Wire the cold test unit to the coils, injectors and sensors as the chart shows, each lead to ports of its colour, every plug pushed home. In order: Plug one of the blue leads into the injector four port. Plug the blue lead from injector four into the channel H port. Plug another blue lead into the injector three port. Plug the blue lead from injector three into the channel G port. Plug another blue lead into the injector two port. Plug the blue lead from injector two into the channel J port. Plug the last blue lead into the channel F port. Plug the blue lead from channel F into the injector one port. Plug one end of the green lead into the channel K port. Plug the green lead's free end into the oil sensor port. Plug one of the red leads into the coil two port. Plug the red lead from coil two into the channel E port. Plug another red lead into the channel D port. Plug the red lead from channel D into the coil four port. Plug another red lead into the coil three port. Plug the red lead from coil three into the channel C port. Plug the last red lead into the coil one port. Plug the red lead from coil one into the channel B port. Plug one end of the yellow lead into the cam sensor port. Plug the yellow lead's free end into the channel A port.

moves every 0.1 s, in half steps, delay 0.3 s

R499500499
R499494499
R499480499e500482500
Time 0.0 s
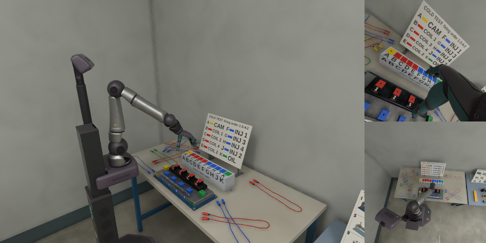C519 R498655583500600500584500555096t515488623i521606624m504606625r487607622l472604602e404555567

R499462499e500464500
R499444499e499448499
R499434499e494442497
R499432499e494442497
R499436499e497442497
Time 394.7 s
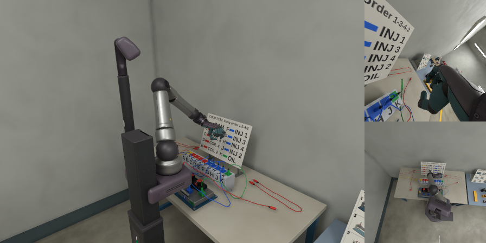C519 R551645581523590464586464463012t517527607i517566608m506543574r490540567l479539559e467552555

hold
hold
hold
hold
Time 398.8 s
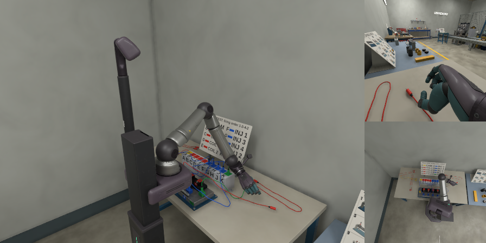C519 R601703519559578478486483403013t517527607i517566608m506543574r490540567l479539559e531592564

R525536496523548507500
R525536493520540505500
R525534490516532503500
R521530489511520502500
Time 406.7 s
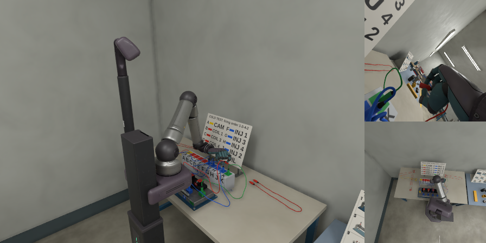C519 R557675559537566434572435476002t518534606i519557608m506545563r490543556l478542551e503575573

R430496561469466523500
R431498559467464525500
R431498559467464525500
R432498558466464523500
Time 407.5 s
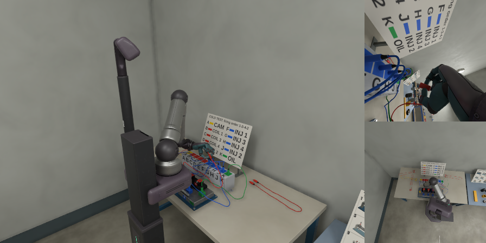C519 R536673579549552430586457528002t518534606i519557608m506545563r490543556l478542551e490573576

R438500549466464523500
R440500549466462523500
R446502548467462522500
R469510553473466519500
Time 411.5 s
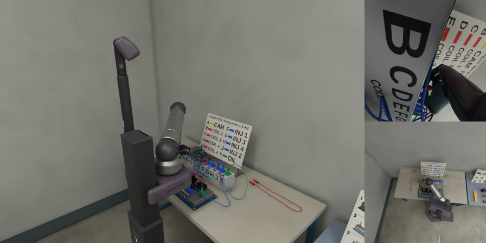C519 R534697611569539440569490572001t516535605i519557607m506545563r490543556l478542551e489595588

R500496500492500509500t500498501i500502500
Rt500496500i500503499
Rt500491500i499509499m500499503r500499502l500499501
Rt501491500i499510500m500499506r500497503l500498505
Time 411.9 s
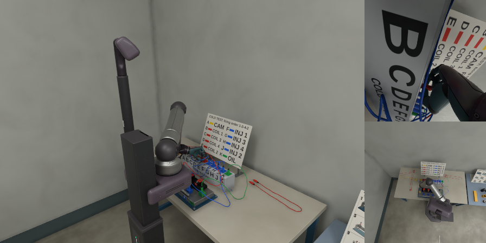C519 R534697611568540438569495572003t515534606i518559608m506545563r490543556l478542551e490593587

R494496500t501495500i499506500m500500506r500498506l500499504
R490494505t501500500i499502500m500500506r500499504l501498504
R482486514m500499505l501499504
R476476521t501501500m500499504r500500502l501499504
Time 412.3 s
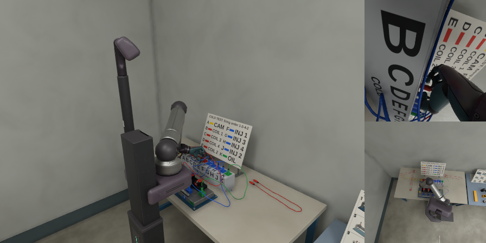C519 R534696611567540438569496572017t516524606i517568607m506544568r490540559l478540554e490593587

R470458524r500500502
R469444526503500500500t499493501i499506501r500500502
R473430524504498501500t498487507i498517511r500500502
R481424521507496501500t498484513i498518515r500500502
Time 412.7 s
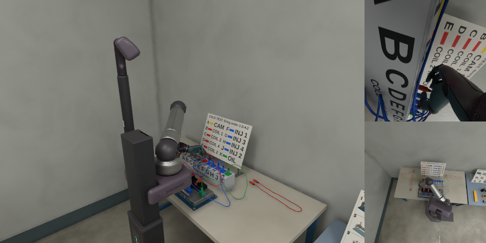C519 R531693614567540438569496572015t517526606i517568607m506543574r490540563l479539559e489592586

R491424513513496501500t498487513r500500502
R499432504517494502500t498493508i500504504e492438466
R512440492523494502500t499497503
R523448480527492503500t500499500
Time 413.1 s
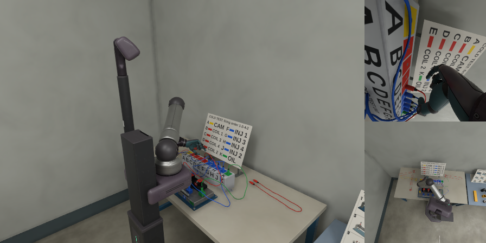C519 R527682619568543441568494573042t515509619i515588622m506543574r490540565l479539559e487583583

R536454468531492504500t501499500
R547462456534492507500
R558470444539492508500
R566476435542490510500t499500500
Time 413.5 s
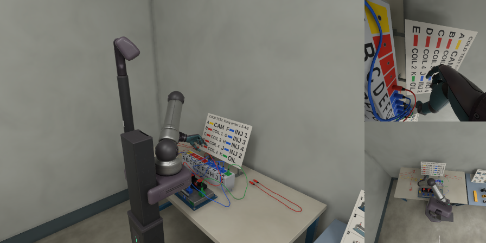C519 R529675618570550448565486575045t514506621i515588622m506543574r490540566l479539559e487576578

R575482425543490512500
R579486418546490514500
R584494412546490517500
R587498409545490519500
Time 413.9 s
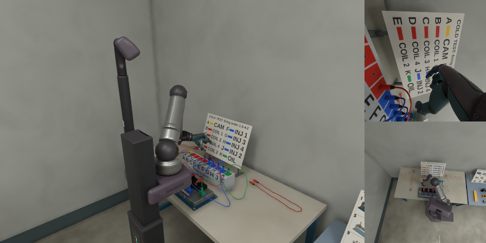C519 R540670609569564467562471573045t514505622i515588622m506543574r490540566l479539559e492563566

R590502406544492520500
R590506406544492523500
R588510407542492524500
R588514407540492527500
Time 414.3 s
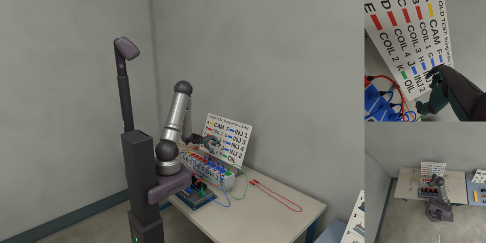C519 R553670598565575485561460569045t514505622i515588622m506543574r490540566l479539559e498558558

R586518413537492528500
R583520416536492529500
R578526425532492531500
R575528431529492531500
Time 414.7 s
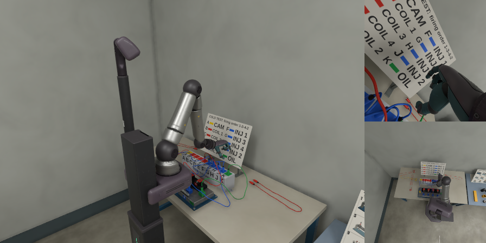C519 R569672583553584508565453560045t514505622i515588622m506543574r490540566l479539559e513555543

R572534441525492533500
R568538448522492533500
R566544457519494533500
R564550461516494533500
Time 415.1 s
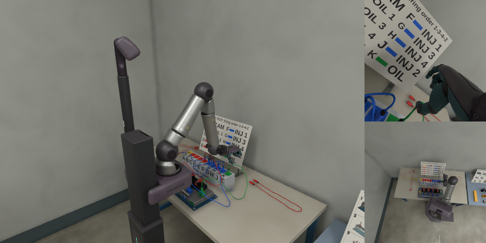C519 R581677573538589524570455556045t514505622i515588622m506543574r490540566l479539559e527558530

R563554468515494535500
R564560474513496536500
R564566479512496538500
R566570484511498539500
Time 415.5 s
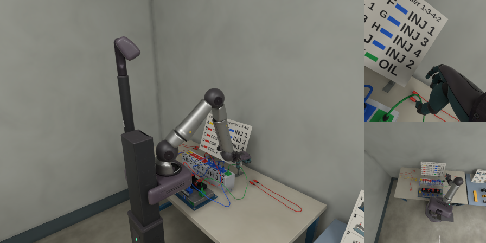C519 R591685567519592534576464554045t514505622i515588622m506543574r490540566l479539559e538565517

R570574485509498541500
R571576486508500542500
R570580487504502541500
R562580494502504537500
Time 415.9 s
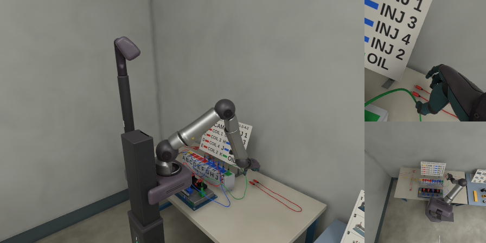C519 R600696565498591541581478554045t514505622i515588622m506543574r490540566l479539559e548578505

R545572500499502531500
R529560507500502524500
R513542509499502516500
R503528508
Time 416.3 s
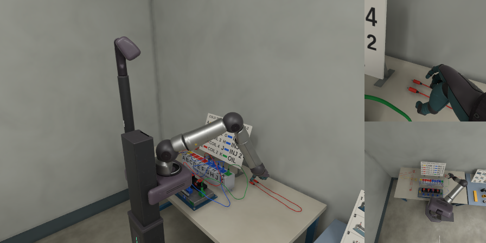C519 R610707564481588543584492553045t514505622i515588622m506543574r490540566l479539559e554589504

hold
R497506503
hold
hold
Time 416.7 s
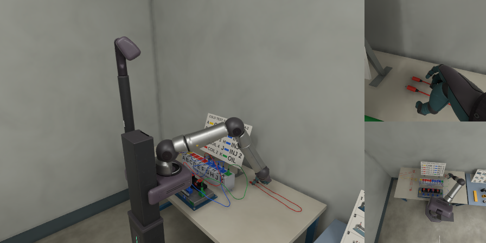C519 R612715565474586543585500552045t514505622i515588622m506543574r490540566l479539559e558598510

hold
hold
R497498500
R496498502
R496496502
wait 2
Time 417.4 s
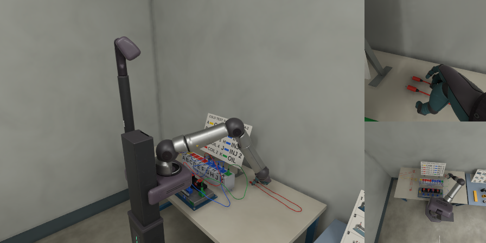C519 R612715565474587543585500552045t514505622i515588622m506543574r490540566l479539559e558598510

R497498500
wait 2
R492498503497500506500
R483498507494498513500
R470498516489498522500
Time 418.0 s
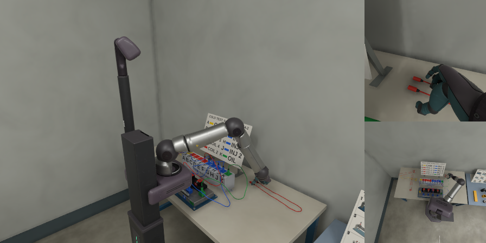C519 R611715566474587543585500552045t514505622i515588622m506543574r490540566l479539559e558598510

R460500521482498529500e486486576
R459506522480500528500
R466512520482500524500
R478518515
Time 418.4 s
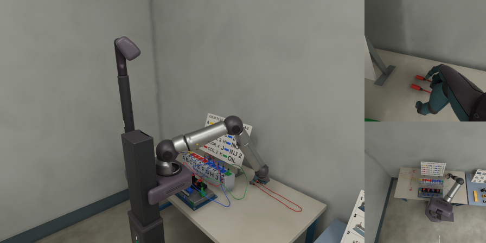C519 R608715567465585538584511553045t514505622i515588622m506543574r490540566l479539559e556596518

R492518512493500507500
R505514512
R516508515
R525502517
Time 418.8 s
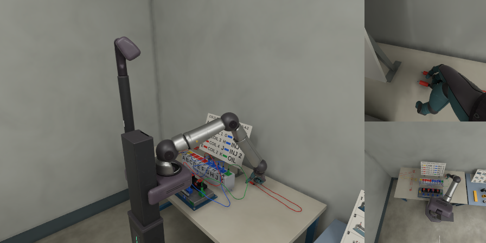C519 R603717570456584532583524551045t514505622i515588622m506543574r490540566l479539559e555597526

R529500518
R525500517
R519498514t501502498i500496495
R507496504t502508491i501488485
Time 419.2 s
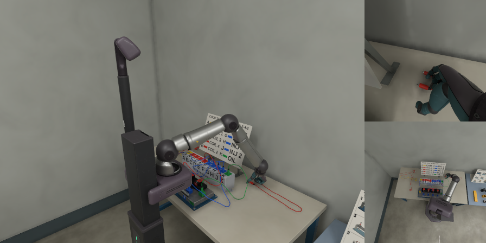C519 R606718572456584531582524551045t514505622i515588622m506543574r490540566l479539559e555599528

R496496496t502512485
R488498492t501510488i501491492
R487500491t501509493i501491498
R490502494501500499500t501505498i501495500
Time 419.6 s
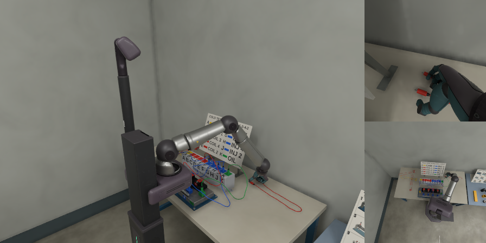C519 R609718574455584531582525551034t515512616i516578612m506543574r490540566l479539559e555602531

R493502496504500496500i501495500
R494506497505500491500
R493508499508500488500t500501500e511502461
R494512500510500485500t500503500
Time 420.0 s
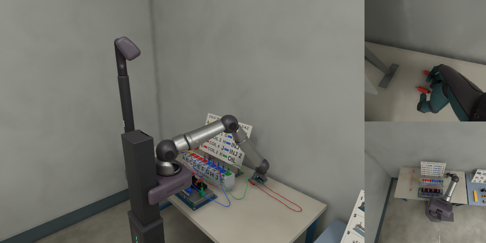C519 R607719573456584532583524551019t517522606i517569608m506543574r490540566l479539559e555600529

R492514500510500482500t500504500
R493516502512500481500t500500499i500499500
R492516503512500481500t500502499i500496498m500500499r500500499l500501499
R493518502512500481500t500501500i500499499m500500501r499500500l500501500
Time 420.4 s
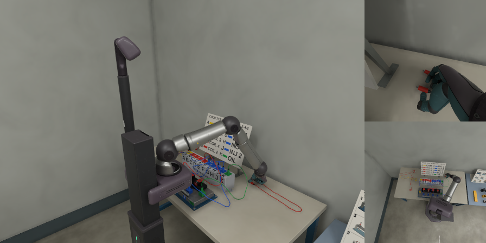C519 R607721573462586536584515552015t517525606i518567608m506543574r490540566l479539559e557601522

R493518502509500484500t500504500i500497499m500500499r500500499l500500499
R494516500508500488500t501501501i500502501m500500501r500500501l500500501
R497514500
R499508499
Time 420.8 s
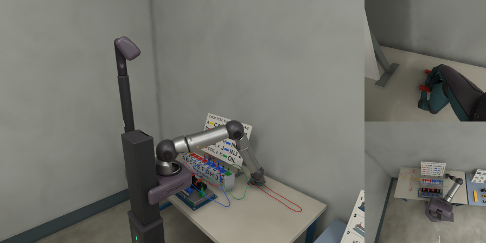C519 R606724574471587541585503553012t517527606i518565607m506543574r490540565l479539559e559605513

hold
hold
Rt500505500i500495500
hold
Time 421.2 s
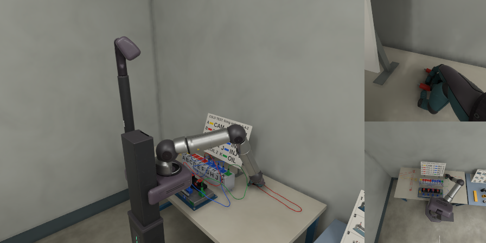C519 R606725574474587543585500553012t518528607i518566607m506543574r490540566l479539559e560607510

Ri501495500
Rt500502500i501495500
Ri501495500
Rt500497499i500495500
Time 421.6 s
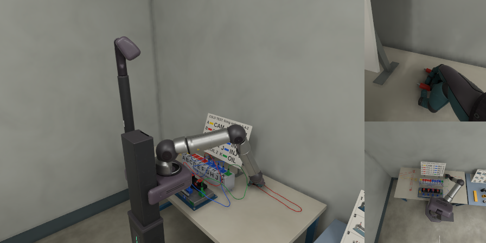C519 R606725574474587543585500553006t518532607i518562608m507543574r490540566l479539560e560607510

Rt500502498i500497498r500500499
Rt501511495i502490494m500500498r500500497l500500498
Rt502518491i503485490m500500497l501500497
Rt502519490i503484490m500500497r500500497
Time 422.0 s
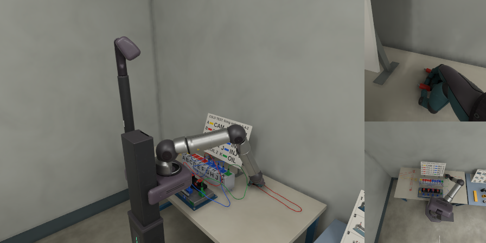C519 R606725574474587543585500553005t518531606i519557608m507543574r490540566l479539560e560607510

Rt502519490i503483490m500500497r500500497l501501497
R497494500i503483489m500500497r500500497
R497488500m500500497r500500497l500500498
R499476499m500500497r500500497l500500498
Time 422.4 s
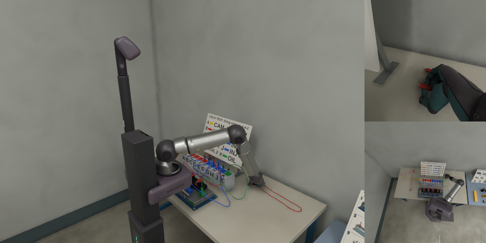C519 R606726574474587543585500553001t518534606i519557607m507544570r490540562l479540556e560607510

R499466499
R499454499m500500497r500501498l500501498
R497450500t502516491i503484490m500500497r500501498l500501498e489458501
R497454500t502512494i503488493m500500497r500501498e490464499
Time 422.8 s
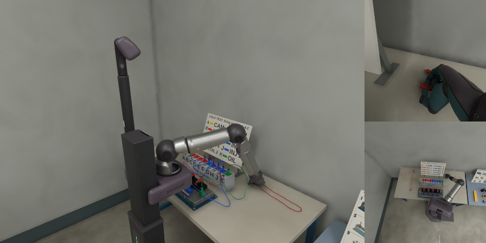C519 R606723574474587543585500553001t517534606i519557608m507544566r490540559l479540553e559605510

R497464500t501508496i501492495m500501498l500501498
Rr499501499
Rm500501499
Ri502491495m500501500r500502499
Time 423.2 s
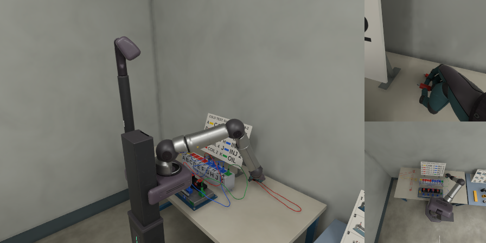C519 R606717574474587543585500553001t517534606i518557608m507544563r490541557l478541551e558600510

hold
Rt501509495r500501500
Ri502490494l500500501
R499496499t501510495
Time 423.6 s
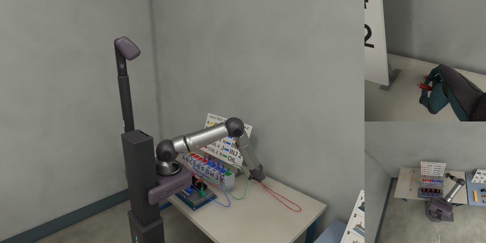C519 R606715574474586543585500553002t517534606i519557608m507545562r490543556l478542550e558598510

R499490499i501489494
R499480499
R494464497501498496500
R488446495500496492500t502511494
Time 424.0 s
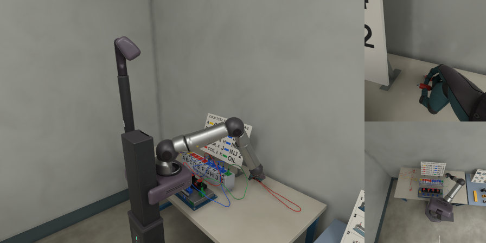C519 R606714574474586543585500553002t517534606i519557608m507545563r490543556l478542551e557597510

R477432490501492484500i503489493
R468420485502488477500t502512494i503488493e473438446
R459418482501486472500e468438437
R455418481500486467500t502511494i498490493
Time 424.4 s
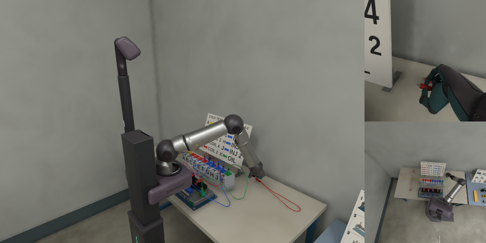C519 R605707574476587542584496555002t518534606i521557608m507545563r490543556l478542551e555591508

R450422484498486466500t502508496i502492496
R446426489495488466500t502509495i502491495
R442432493492488466500i500491495
R438438498488492468500t501510495i500490494
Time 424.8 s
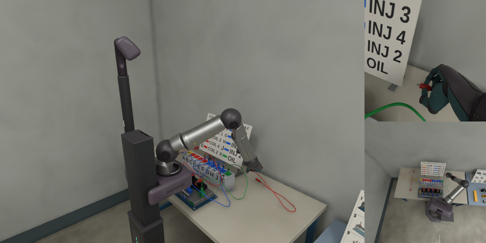C519 R599695571488590541578483560002t517534606i520557608m507545563r490543556l478542551e549581498

R432446504485494468500i501490494
R430452510481496470500t501512494i502488493
R427458515478498470500t502514493i503487492
R423464520476500473500t502516491i500485490
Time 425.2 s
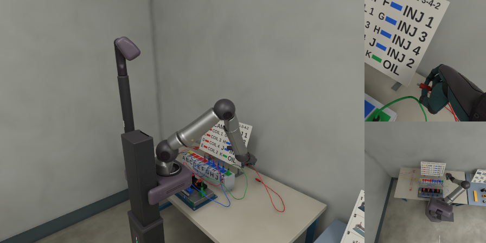C519 R592685570501593537571473565002t518534606i518557608m507545563r490543556l478542551e543571499

R421470526474502475500t504517490i498485490
R417474530473504476500t504518489i503483489
R414480536472504475500
R413484538470506476500
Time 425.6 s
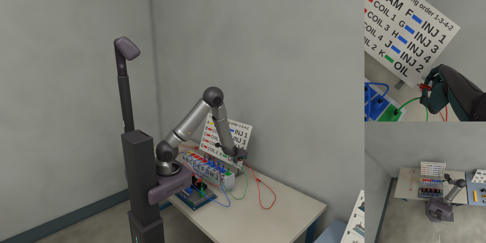C519 R579679573517595524566470569002t517534606i519556608m507545563r490543556l478542551e529557515

R412488542470506476500
R410490543469506475500
R409492545469504475500
R408494546469504475500
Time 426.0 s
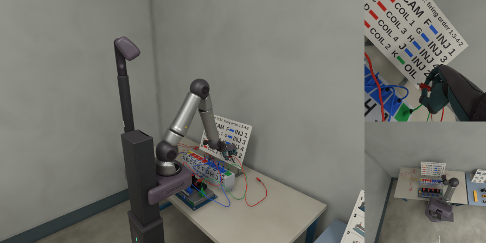C519 R566676579530595509564473572001t518534606i519556608m507545563r490543556l478542551e514551532

R408496546469504475500
R408498546467504474500
R408498546467504474500
R409500545466504475500
